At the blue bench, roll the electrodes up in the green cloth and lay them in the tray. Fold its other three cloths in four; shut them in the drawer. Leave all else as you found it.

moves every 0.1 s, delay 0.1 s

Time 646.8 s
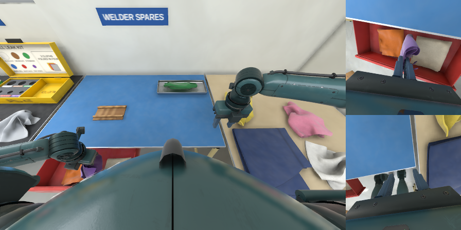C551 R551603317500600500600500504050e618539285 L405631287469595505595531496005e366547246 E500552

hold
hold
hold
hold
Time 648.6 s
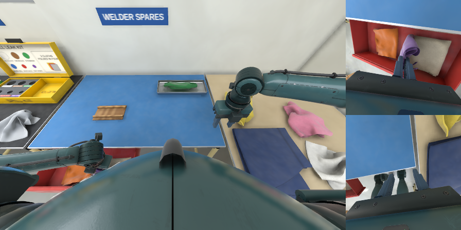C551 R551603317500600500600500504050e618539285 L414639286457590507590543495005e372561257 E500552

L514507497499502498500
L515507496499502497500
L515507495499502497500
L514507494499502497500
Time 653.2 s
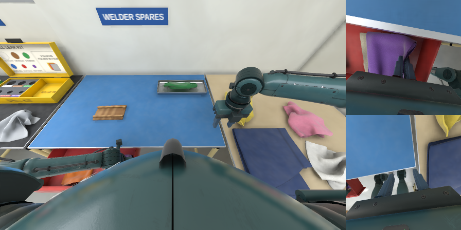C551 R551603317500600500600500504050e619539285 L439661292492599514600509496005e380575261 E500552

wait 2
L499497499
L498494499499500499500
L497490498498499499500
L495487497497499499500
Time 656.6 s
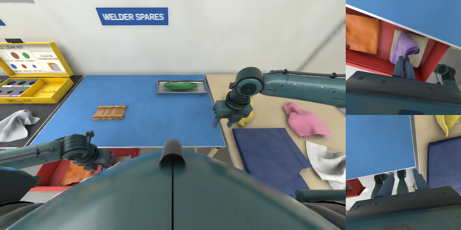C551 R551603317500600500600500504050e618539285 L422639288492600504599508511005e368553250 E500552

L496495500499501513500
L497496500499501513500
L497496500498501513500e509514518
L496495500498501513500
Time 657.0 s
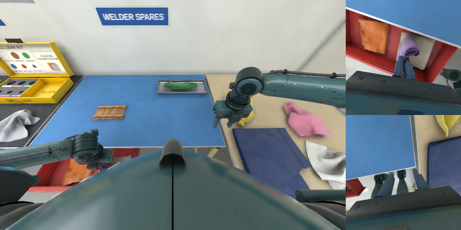C551 R551603317501600500600499504050e618539285 L420637288474596503596526509005e371559255 E500552

L496495500499502513500
L497495500499502513500
L497495500499501513500
L497495500499501512500
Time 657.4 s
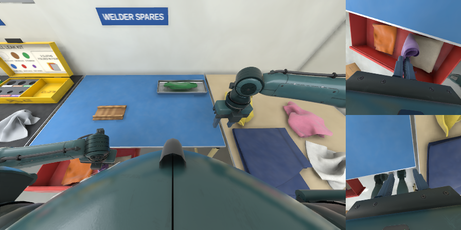C551 R551603317501600500600499504050e618539285 L419635288456590502590544506005e375565262 E500552

L497496500499501510500
L498497500499500508500
L499498500499500506500
hold
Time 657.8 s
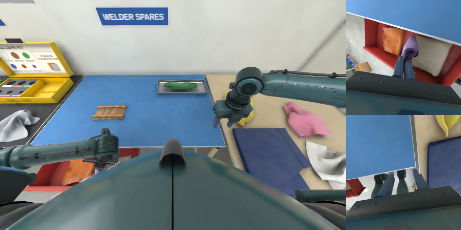C551 R551603317501600500600499504050e618539285 L418633288443582501582557504005e379569267 E500552

L500499500
hold
hold
hold
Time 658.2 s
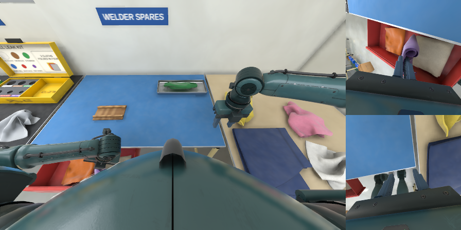C551 R551603317500600500600500504050e618539285 L418632288441581501581559504005e380570267 E500552

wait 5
L501500500500500497500
L502499500500501493500
L503498500500501489500
L504497499501500486500
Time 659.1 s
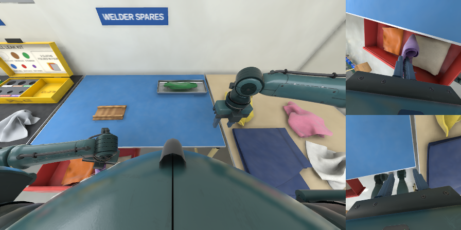C551 R551603317500600500600500504050e618539285 L418632288447585501585553503005e378569266 E500552

L505497500501500485500
L506498500500501484500
L506498500500501484500
L505498499501500484500
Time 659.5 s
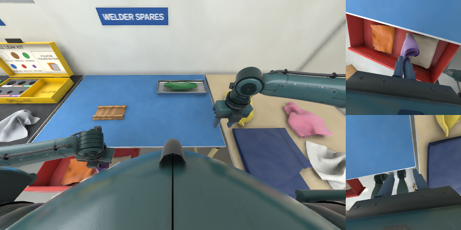C551 R551603317500600500600500504050e618539285 L420631288467594502594533503005e373561259 E500552

L505499499501500484500
L506499500500501484500
L506499500500501484500
L506499500501500484500
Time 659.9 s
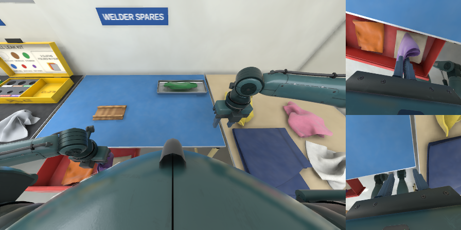C551 R551603317500600500600500504050e618539285 L423631288493600503600507503005e367550249 E500552

L506500500501500484500
L506500500500501484500
L505501500500501484500
L505501500500500484500
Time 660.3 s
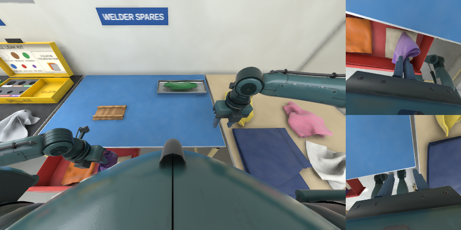C551 R551603317500600500600500504050e618539285 L425631288513599503599486502005e366544244 E500552

L506501499500500484500
L506501499500500484500
L505502500500500484500
L505502500500501484500
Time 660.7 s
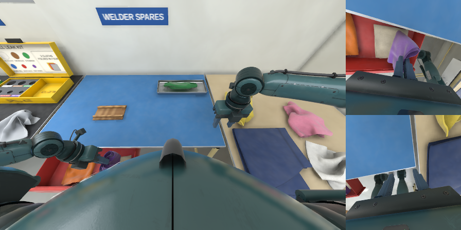C551 R551603317500600500600500504050e618539285 L428631287536593504593464502005e365539240 E500552

L506503500501501484500
L506503500501500484500
L505503500500500486500
L504502500500501488500
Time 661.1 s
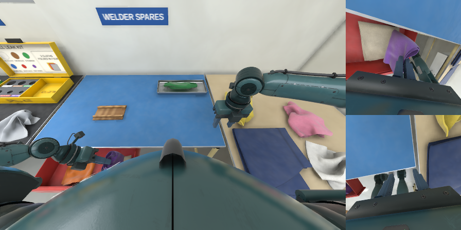C551 R551603317500600500600500504050e618539285 L430632287557582504582443501005e365539239 E500552

L503502500500501490500
L502502500500500493500
hold
hold
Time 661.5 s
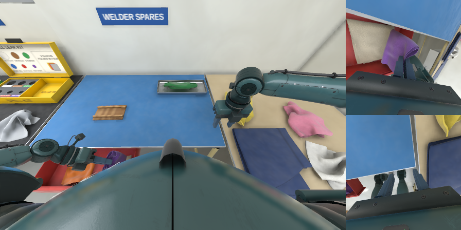C551 R551603317500600500600500504050e619539285 L431633288567574504575433501005e365541240 E500552

hold
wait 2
L504502500
L507505500
L509508500
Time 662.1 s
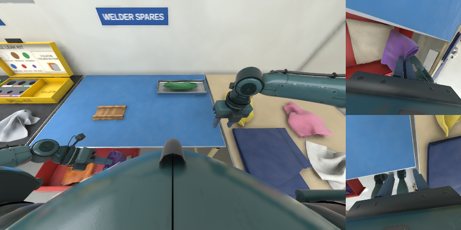C551 R551603317500600500600500504050e618539285 L432634288567575504575433501005e365542240 E500552

L507509500
L502509499
L496509499
L491508499
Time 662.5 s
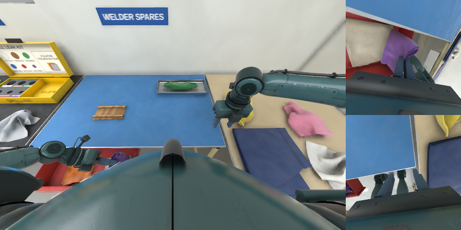C551 R551603317500600500600500504050e618539285 L434637287567575504575433501005e366544242 E500552

L487507498
L485507498
L486507498
L487507498500500501500
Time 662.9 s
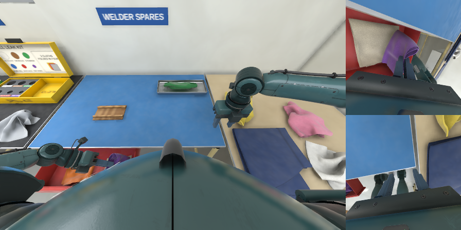C551 R551603317500600500600500504050e618539285 L429641287567574504575433501005e366544242 E500552

L487508498
L487508498500500502500
L488508498500500502500
L488508499500500502500
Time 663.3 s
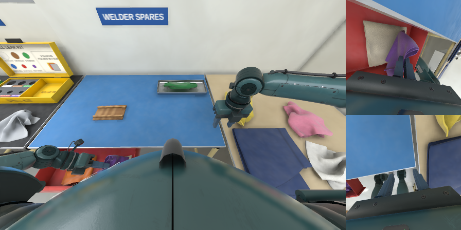C551 R551603317500600500600500504050e619539285 L423644286565576504576435501005e366545241 E500552

L488509499500500503500
L489510500501500504500
L489511500501499505500
L490511500501499505500
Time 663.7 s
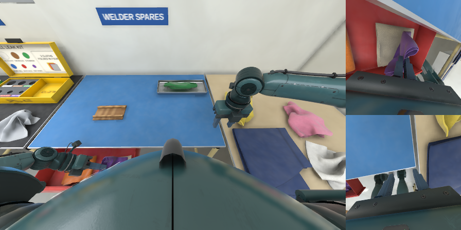C551 R551603317500600500600500504050e618539285 L419648286562578504578438501005e366545241 E500552

L492509500500500505500
L494507500500500504500
L496505501
L498503500
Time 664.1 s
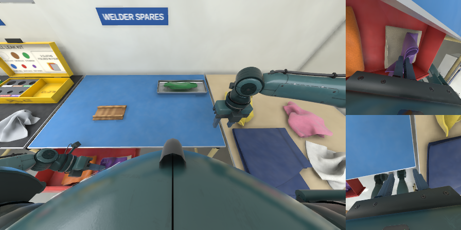C551 R551603317500600500600500504050e618539285 L415652285556582505582443501005e366546242 E500552

hold
hold
hold
hold
L498501500501500502500
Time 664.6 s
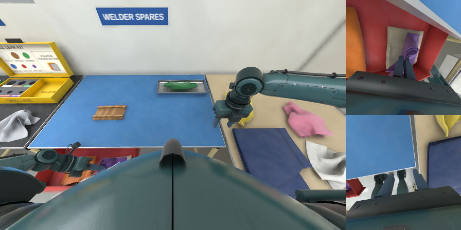C551 R551603317500600500600500504050e618539285 L415652285556583505583444501005e366546242 E500552

L497503501501500504500
L496506501500499505500
L495508502500499507500
L495508503501499508500
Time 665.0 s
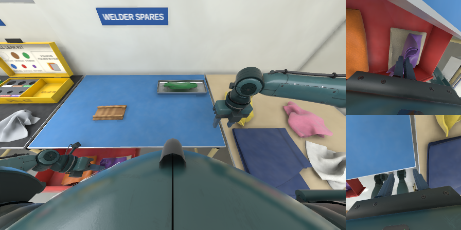C551 R551603317500600500600500504050e618539285 L413654286551586506586449501005e366547242 E500552

L496507504502499508500
L496507504502500509500
L496507505502500510500
L496507505502499510500
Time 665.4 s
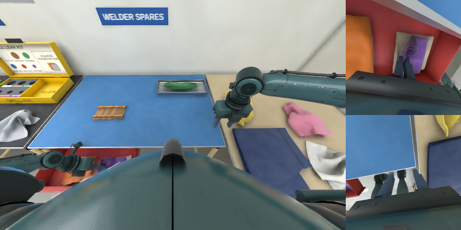C551 R551603317500600500600500504050e618539285 L411657287539591509592460500005e366548243 E500552

L497507506502499510500
L498506506502499509500
L498504506503499508500e501502506
L498503504503499507500
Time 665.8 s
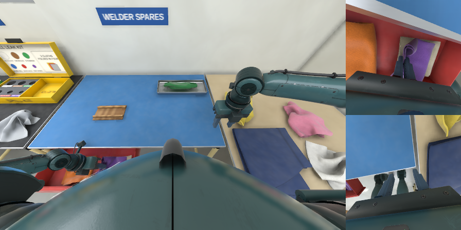C551 R551603317500600500600500504050e618539285 L410660290527596512596473501005e367550244 E500552

L499501504502499505500
L499501501500500503500
hold
hold
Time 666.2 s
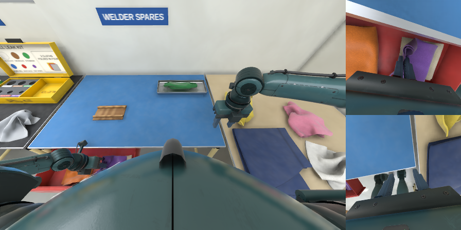C551 R551603317500600500600500504050e618539285 L410661291520597514598479501005e367551246 E500552

hold
hold
hold
L499501500500500503510
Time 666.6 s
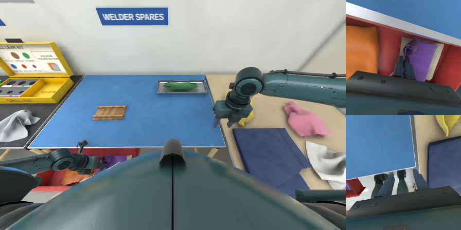C551 R551603317500600500600500504050e618539285 L410661291520597514598479501005e367551246 E500552

L497501500500500506516
L496500500500500508500
L494499500500500509507
L493499500500500508500
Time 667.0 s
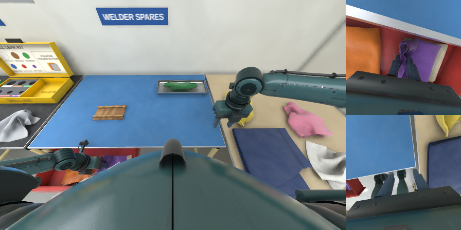C551 R551603317500600500600500504050e618539285 L408661291512598514599488501025e367551246 E500552

L491499500500500507500
L490497500500500506500
L490495499500499505500
L491491498499500503500
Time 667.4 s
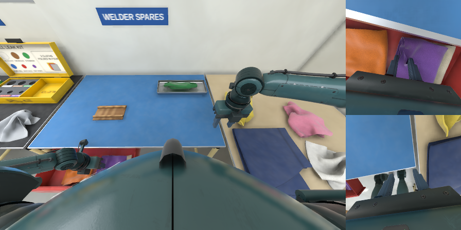C551 R551603317500600500600500504050e618539285 L404660291502599514600498501026e367551246 E500552

L494488498498500501500
L502482498498500500500
L511478498498500500494
L518480498
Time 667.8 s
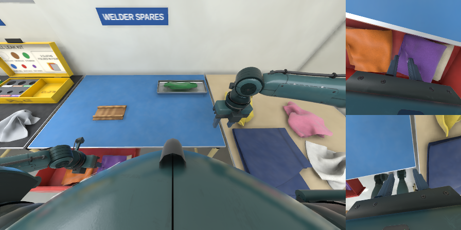C551 R551603317501600500600499504050e619539285 L404654290500599511600500501026e366548244 E500552

L519486499
L513494499
L505498500
hold
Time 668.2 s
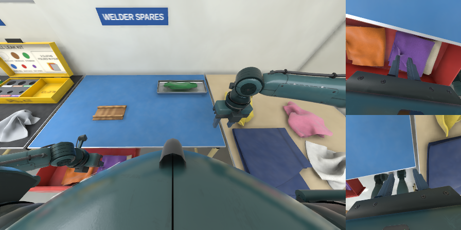C551 R551603317500600500600500504050e618539285 L410649289500599511600500501020e366547244 E500552

hold
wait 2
L504501499499500500497
L509503497499500500491
L514505496499500500500
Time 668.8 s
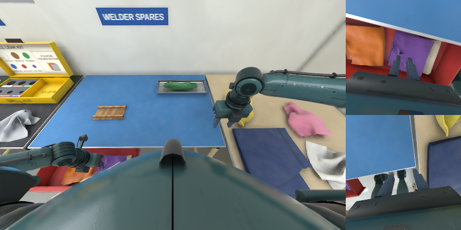C551 R551603317500600500600500504050e618539285 L411649289500600510600500501014e366548245 E500552

L516507495499500500497
L517508495499500500500
L517509495498500500495
L516510495498500500500
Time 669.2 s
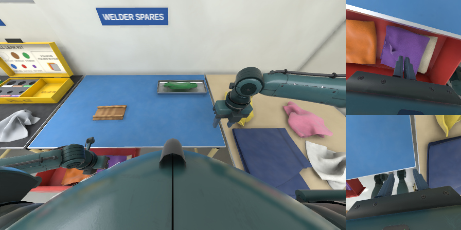C551 R551603317500600500600500504050e618539285 L418652287500600509600500501001e368552248 E500552

L515512495498500500500
L514513495498500500500
L513515496497500500500
L508515497497500500500
